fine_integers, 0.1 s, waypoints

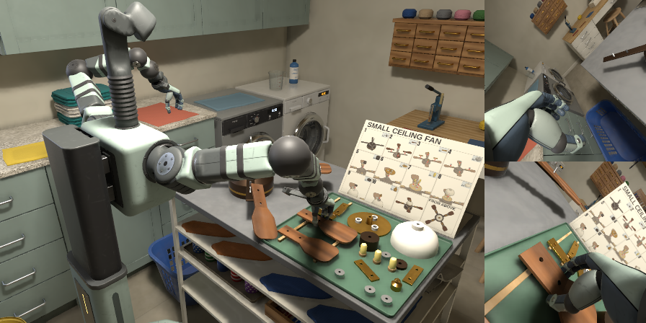R 487 -373 38, 0 -1 -100, 100 5 0, 39, tips 12 13 105, 20 64 105, 5 64 105, -8 34 49. L 426 330 283, 0 0 -100, -99 -17 0, 48, tips 13 -9 104, 17 -70 106, 4 -70 105, -10 -71 103. Base. Camera -383 -919 712, 63 66 -42, 72 -69 -1
48728,-37312,3791,21584,22772,-62,3855,1241,1276,10451,1972,6390,10543,537,6393,10548,-814,3388,4872,42581,32999,28268,-23988,20263,-45,4795,1271,-915,10427,1726,-6988,10560,354,-6952,10517,-1047,-7062,10261,0,0,0

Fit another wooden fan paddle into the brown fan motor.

48848,-37363,7265,17912,25671,-85,2408,1384,3547,9946,1862,5260,10331,503,5241,10231,-815,3487,4708,42539,32998,28285,-24119,20163,-104,4818,1276,-825,10408,1793,-7033,10479,325,-7002,10572,-1043,-7068,10258,26,30,0
